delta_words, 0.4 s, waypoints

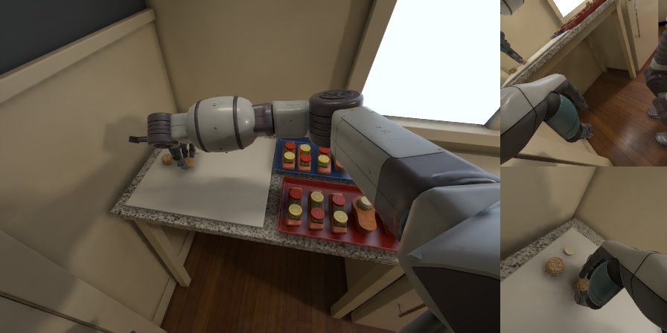R -246 594 613, 1 100 1, 9 -1 100, 36, tips 21 28 153, 30 80 155, 6 88 154. L -319 755 27, 4 100 7, -58 8 -81, 35, tips 22 -30 153, 30 -85 155, 6 -86 154. Base. Head -25 46. Camera 1542, 0 72 69, 100 0 0

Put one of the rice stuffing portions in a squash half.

R close 18t500506499i500498499m500499500 L right 0 close 1t500500500i501499499m500500500 B500500500 E500500
